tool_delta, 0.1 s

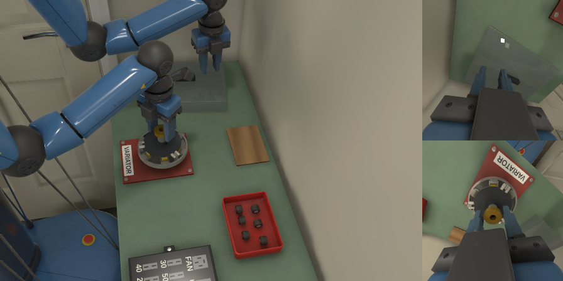R -95 800 703, 0 100 0, -82 0 58, 43. L 23 798 944, 0 100 0, -93 0 -36, 28. Base. Camera 908, 3 76 64, 100 -3 0

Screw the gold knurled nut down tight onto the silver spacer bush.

R500500500500500487503 L500500500 B500500500
